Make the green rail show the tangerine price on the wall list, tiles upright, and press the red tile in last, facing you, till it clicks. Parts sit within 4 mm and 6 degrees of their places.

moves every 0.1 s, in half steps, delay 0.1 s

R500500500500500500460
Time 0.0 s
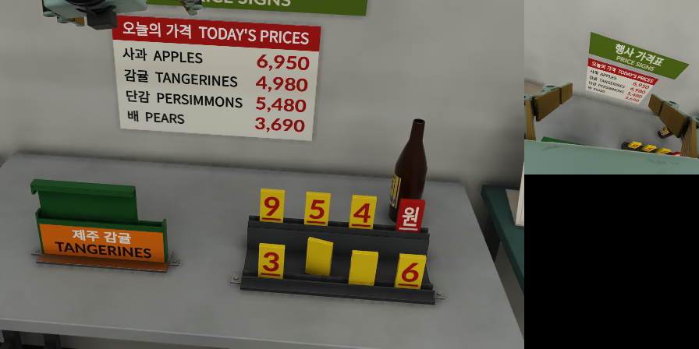C530 R450570509508545589599486498176e436436365

R513510501499504501460
R531524499499512504460
R552540503496522507460
R569554503493530510460
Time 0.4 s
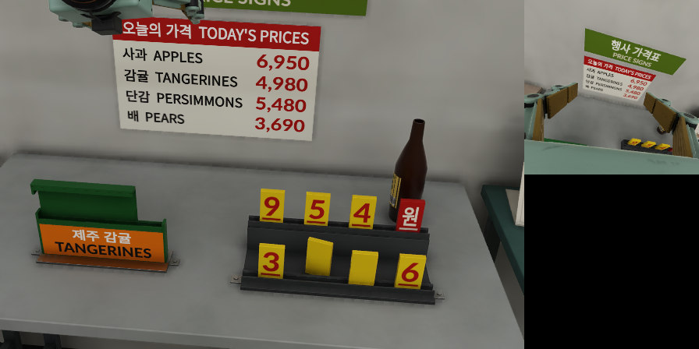C530 R456575509514547587599489489143e437437369

R581560503492534511460
R583564500492534511460
R583564500492536511460
R582562501493538510460
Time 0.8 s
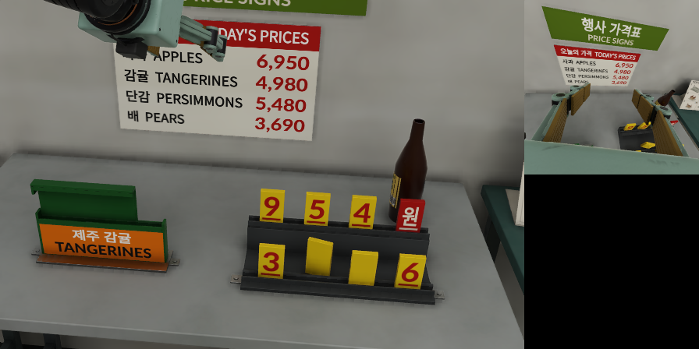C530 R474588510529554579594498467092e440442381

R579560501492538509460
R578560500490536510462
R576558501492536511500
R576560501492538511500
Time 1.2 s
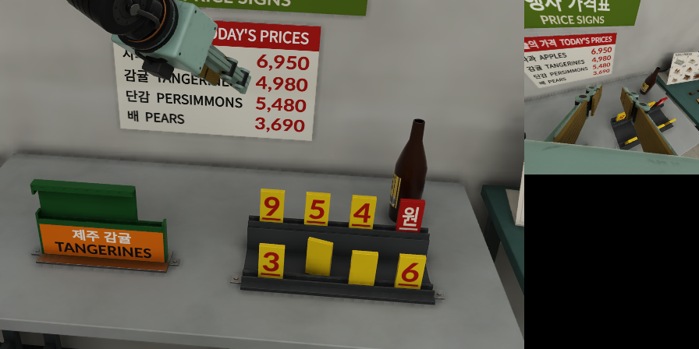C530 R491601510543561566583503444040e444448393

R574558502490538510500
R572556500490536510500
R572554500492536511500
R569554500493536510500
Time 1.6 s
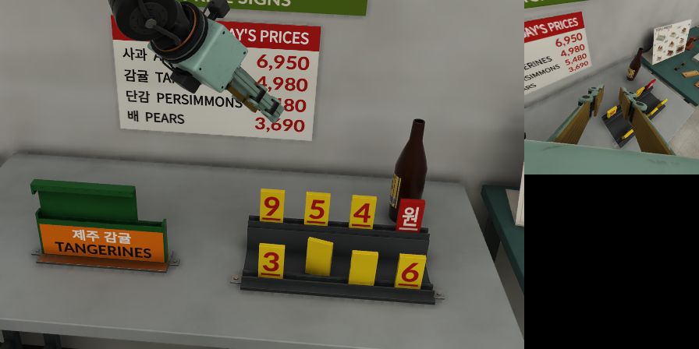C530 R509614510553570547562506422040e450456405

R568552502493536510500
R568552502492536511500
R566552500492536511500
R564550500493534510500
